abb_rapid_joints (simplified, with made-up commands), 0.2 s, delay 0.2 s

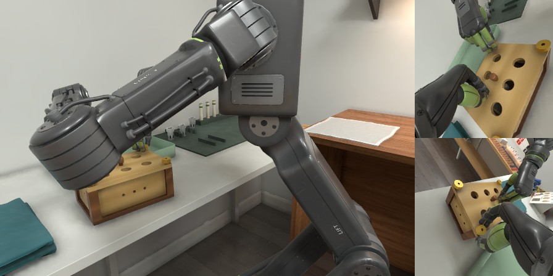R joints 61 44 -78 115 79 -56 -19, 374 -56 882, 0 -1 -100, 10 100 -1, 29, tips 14 24 124, 24 68 125, 6 69 125, -10 42 59, -22 41 54. L joints 53 48 -66 110 78 -58 -21, 418 100 880, 0 -1 -100, -27 96 -1, 0, tips 13 -43 123, 18 -50 125, 4 -48 124, -10 -43 56, -22 -41 51. Torso joints 435. Base. Camera -26 768 1192, 22 -92 -31, -97 -22 -3
T_ROB_R: MoveAbsJ [61.2,44.0,-77.9,115.0,79.0,-56.0,-19.1], v10, fine, tool0;
T_ROB_R: g_MoveTo 29.5;
T_ROB_R: Set_thumb [13.9,24.3,124.2];
T_ROB_R: Set_index [23.8,68.4,125.0];
T_ROB_R: Set_middle [6.2,69.1,125.1];
T_ROB_R: Set_ring [-10.0,41.9,58.9];
T_ROB_R: Set_little [-22.0,40.8,53.7];
T_ROB_L: MoveAbsJ [52.6,47.5,-65.5,110.3,78.1,-58.2,-20.7], v10, fine, tool0;
T_ROB_L: g_MoveTo 0.0;
T_ROB_L: Set_thumb [12.5,-43.0,123.1];
T_ROB_L: Set_index [17.6,-49.8,124.6];
T_ROB_L: Set_middle [4.4,-47.7,123.7];
T_ROB_L: Set_ring [-10.4,-42.8,56.3];
T_ROB_L: Set_little [-21.9,-41.5,51.3];
Set_torso [435.5];
Set_base [0.0,0.0,0.0];

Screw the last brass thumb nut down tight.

T_ROB_R: MoveAbsJ [65.8,31.9,-78.3,95.4,104.3,-78.5,-73.3], v400, fine, tool0;
T_ROB_R: g_MoveTo 29.9;
T_ROB_R: Set_thumb [14.9,24.2,124.2];
T_ROB_R: Set_index [23.7,69.7,124.9];
T_ROB_R: Set_middle [6.3,69.3,125.0];
T_ROB_R: Set_ring [-9.9,41.3,64.1];
T_ROB_R: Set_little [-21.7,40.0,58.0];
T_ROB_L: MoveAbsJ [52.3,47.5,-65.9,109.9,77.7,-58.0,-21.0], v20, fine, tool0;
T_ROB_L: Set_thumb [18.1,-68.3,110.6];
T_ROB_L: Set_index [19.4,-37.1,119.1];
T_ROB_L: Set_middle [5.1,-37.7,117.5];
T_ROB_L: Set_ring [-10.6,-43.0,56.1];
T_ROB_L: Set_little [-21.6,-41.5,51.2];
Set_base [0.0,-0.2,0.0];
